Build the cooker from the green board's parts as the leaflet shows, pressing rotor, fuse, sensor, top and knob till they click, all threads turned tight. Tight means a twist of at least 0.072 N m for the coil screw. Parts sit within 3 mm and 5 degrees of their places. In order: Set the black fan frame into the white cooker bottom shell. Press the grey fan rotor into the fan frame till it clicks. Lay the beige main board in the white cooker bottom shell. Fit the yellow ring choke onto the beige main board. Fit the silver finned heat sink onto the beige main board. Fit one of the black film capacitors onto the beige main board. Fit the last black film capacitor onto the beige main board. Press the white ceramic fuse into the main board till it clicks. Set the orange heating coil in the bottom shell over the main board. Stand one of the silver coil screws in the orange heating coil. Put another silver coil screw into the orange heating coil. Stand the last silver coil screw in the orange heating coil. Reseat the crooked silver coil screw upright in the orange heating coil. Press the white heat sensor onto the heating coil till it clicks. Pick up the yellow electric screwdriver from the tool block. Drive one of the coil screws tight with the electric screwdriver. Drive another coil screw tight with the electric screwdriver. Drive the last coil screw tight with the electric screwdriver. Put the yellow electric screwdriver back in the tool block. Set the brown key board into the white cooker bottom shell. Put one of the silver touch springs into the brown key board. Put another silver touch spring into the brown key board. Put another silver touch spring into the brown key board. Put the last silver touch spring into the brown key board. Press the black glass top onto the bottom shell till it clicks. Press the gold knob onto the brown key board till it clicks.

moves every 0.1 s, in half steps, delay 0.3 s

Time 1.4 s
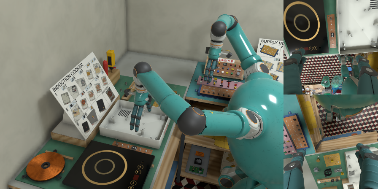C534 R590674558500600499455499411126t500425646i512574647m488574647e623632625 L501690486500600500546500589126t500575645i512426647m488426647e540645423

hold
R502494500e488506502 L500492500e496504499
R502478500500500502500e474508503 L502476500500500502500e491506497
R502460498e470500501 L502458500e491496497
R502446498502500502500e473488495 L504444499502500502500e492484501
R504442499502500502500e480480491 L504440499e494478503
R504448499500500502500e490476492 L502446500e499474504
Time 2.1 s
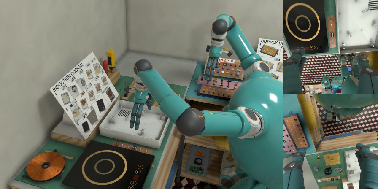C534 R590671558499600499455499411126t500425646i512574647m488574647e621633625 L502686486499600500546500589126t500575645i512426647m488426647e539645423

R502454500e501472492 L500454500e503468506
R498460500e504474489 L500462500e503470508
R496472501e502486489 L498476502e501482508
R494488503499500496500e503498493 L496494503498500498500e500494512
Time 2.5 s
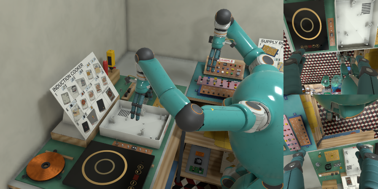C534 R591658558498600500455499411126t500425646i512574647m488574647e617629623 L502673485498600502546500589126t500575645i512426647m488426647e538641424

R492498503e499508496 L494506503497500496500e498504511
Le495508509
R496508503
R500494500500500500500
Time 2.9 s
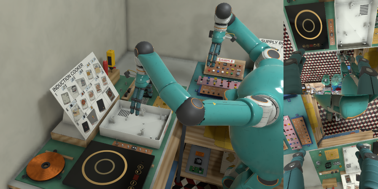C534 R590653558499600499455499411126t500425646i512574647m488574647e618625622 L502668486499600501546500589126t500575645i512426647m488426647e538637425

hold
E497501
E479508
E448518
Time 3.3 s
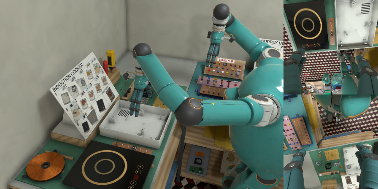C534 R590654558501600499455499411126t500425646i512574647m488574647e617627622 L501670486500600500546500589126t500575645i512426647m488426647e538638427

E415530
E394538
E391539
E409533
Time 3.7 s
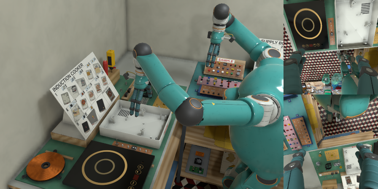C534 R590654558501600499455499411126t500425646i512574647m488574647e617627622 L501670486500600500546500589126t500575645i512426647m488426647e538638427

L500500500 E441521
hold
hold
hold
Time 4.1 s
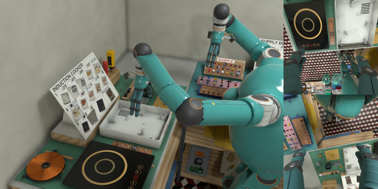C534 R590654558501600499455499411126t500425646i512574647m488574647e617627622 L501670486500600500546500589126t500575645i512426647m488426647e538638427

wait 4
R497500500
R493504501499502504500
R486508503497504506500
R476510504497504509500e509502508
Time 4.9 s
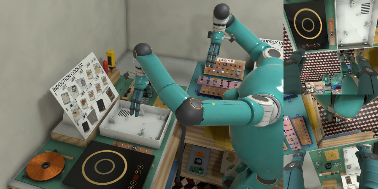C534 R590654558501600499455499411126t500425646i512574647m488574647e617627622 L501670486500600500546500589126t500575645i512426647m488426647e538638426

R466514509494504511500e513502510
R456518513494506514500e516508515
R449520517495506517500e519506515
R441522523495506523500e521508518
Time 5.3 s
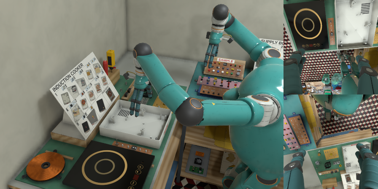C534 R587656559497600497453496412126t500425646i512574647m488574647e618628623 L501670486500600500546500589126t500575645i512426647m488426647e538638426

R434524533496506527500e526514522
R428526542497506528500e529514522
R423526553500504531500e534510522
R420528564505502535500e537514525
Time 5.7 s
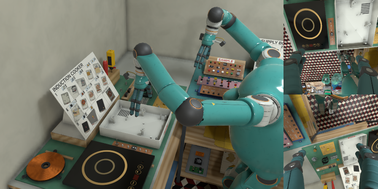C534 R573661563481598493450485415126t500425646i512574647m488574647e623631627 L501670486500600500546500589126t500575645i512426647m488426647e538638427

R420526576509500537500e540516525
R423524587515498539500e546516525
R429522598520496539500e550512524
R439526608527492538500e551518525
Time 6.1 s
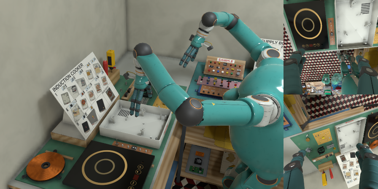C534 R558666573462592495452475416126t500425646i512574647m488574647e629632631 L501670486500600500546500589126t500575645i512426647m488426647e538638426

R447524614533488538500e555518523
R460524615540484536500e562516522
R474522612544480535500e564514518
R490524602548476531500e564516515
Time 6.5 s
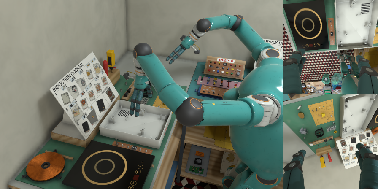C534 R542671594438578505462476411126t500425646i512574647m488574647e638636636 L501670486500600500546500589126t500575645i512426647m488426647e538638426

R499518581546470528500e564514512
R503504545536466529500e559510508
R503492506520464531500e547506504
R504468467503462531500e537498500
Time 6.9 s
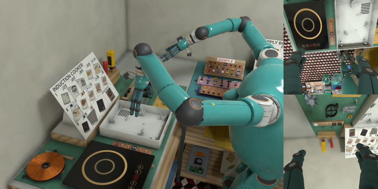C534 R535676619419557516480498402126t500425646i512574647m488574647e651639640 L502670486500600500546500589126t500575645i512426647m488426647e538638426

R506456439489458528500e531498500
R512450422482454527500e523500500
R519446418485452524500
R525454421495448520500
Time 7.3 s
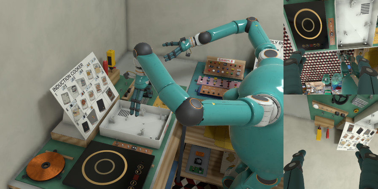C534 R535673621406535500504512401126t500425646i512574647m488574647e662640641 L501670486500600500546500589126t500575645i512426647m488426647e538638426

R528460429509446520500e503496497
R529482445524446515500e497500500
R528510463535450510500e490504502
R527526479542454505500e486498500
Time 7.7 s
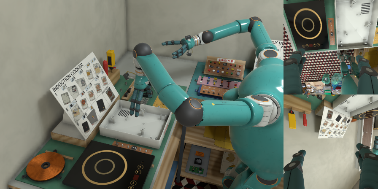C534 R539662604408517464537507407126t500425646i512574647m488574647e666639641 L501670486500600500546500589126t500575645i512426647m488426647e538638426

R528548491547458498500e480500500
R530552507548462494500e482496499
R533560521548466488500e484496499
R534568536549470484500e484496499
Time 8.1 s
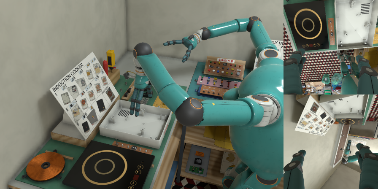C534 R546663594425523437566530431126t500425646i512574647m488574647e664639641 L501670486500600500546500589126t500575645i512426647m488426647e538638426

R534570551548474480500e483492497
R535562559548480477500e486492497
R535558568548484474500e484498499
R536552575545488474500
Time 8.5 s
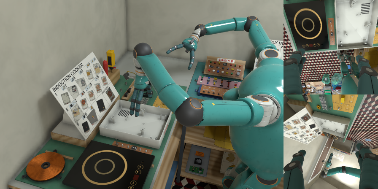C534 R554677598445551434583543465126t500425646i512574647m488574647e661639641 L501670486500600500546500589126t500575645i512426647m488426647e538638427

R536542580542492474500
R536536580539496474500
R535526579537500474500
R533520575535502476500
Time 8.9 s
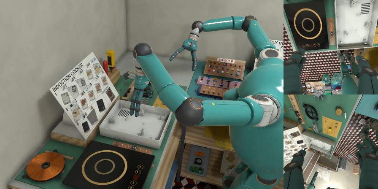C534 R563691615467582453594533492126t500425646i512574647m488574647e657637640 L501670486500600500546500589126t500575645i512426647m488426647e538638426

R530512569531502477500e490500499
R529506565528504480500e492502500
R526504556525504483500e494502500
R523502548521504484500
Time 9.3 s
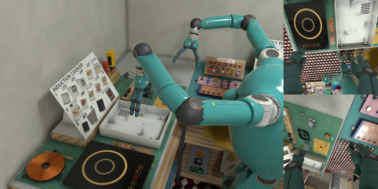C534 R570696631482595474598518498126t500425646i512574647m488574647e656636640 L501670486500600500546500589126t500575645i512426647m488426647e538638426

R519496538517504489500
R516498530513502490500
R512498523510502493500
R506498514507502496500
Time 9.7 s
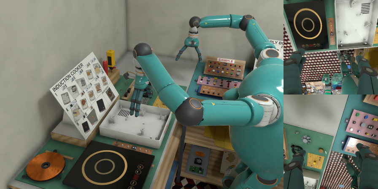C534 R576697644494600492600506498126t500425646i512574647m488574647e654636640 L501670486500600500546500589126t500575645i512426647m488426647e538638426

hold
hold
L525518497500506500500e511498477
L552540492500512500500e521496459
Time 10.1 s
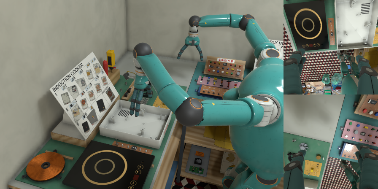C534 R579696649500600500600500496126t500425646i512574647m488574647e654636640 L501670486500600500546500589126t500575645i512426647m488426647e538638426

L573556488500516500500
L586564486501518499500
L590570485501520499500
L589568486501520499500
